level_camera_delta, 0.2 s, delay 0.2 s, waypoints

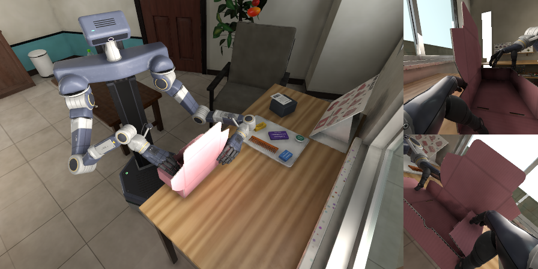R -162 752 557, 29 95 -11, 86 -31 -41, 96, tips 15 -12 123, 21 96 127, 4 106 125, -12 107 121, -28 105 102. L 72 803 672, -69 67 -28, 9 46 88, 96, tips 20 12 122, 21 -108 123, 4 -106 125, -13 -107 121, -28 -104 102. Base. Camera 1621, -2 70 71, 100 2 0

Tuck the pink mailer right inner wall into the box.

R506508503478502531498t500503501i501502499m500499500r500501500l501501500 L499506500497500501500t487504498i502505502m500499500r500499500l500500500 B500500500
